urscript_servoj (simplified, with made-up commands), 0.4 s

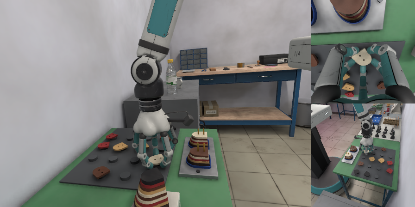R joints -6 48 109 0 23 -26, 540 47 18, 0 0 -100, 85 53 0, 44, tips 0 -31 147, 28 -9 147, 17 24 147, -18 24 147, -28 -9 147. Torso joints 651. Base. Camera 417 496 303, 23 -94 -26, -97 -21 -9
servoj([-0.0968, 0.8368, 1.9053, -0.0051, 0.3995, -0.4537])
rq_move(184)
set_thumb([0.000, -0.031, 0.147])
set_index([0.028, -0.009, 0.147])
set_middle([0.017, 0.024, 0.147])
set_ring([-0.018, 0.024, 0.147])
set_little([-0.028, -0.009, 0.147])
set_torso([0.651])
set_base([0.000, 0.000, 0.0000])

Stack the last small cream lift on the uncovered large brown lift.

servoj([-0.0982, 0.8134, 1.9134, -0.0047, 0.4148, -0.4528])
rq_move(212)
set_thumb([0.000, -0.021, 0.142])
set_index([0.016, -0.005, 0.141])
set_middle([0.009, 0.014, 0.141])
set_ring([-0.010, 0.013, 0.141])
set_little([-0.016, -0.005, 0.141])
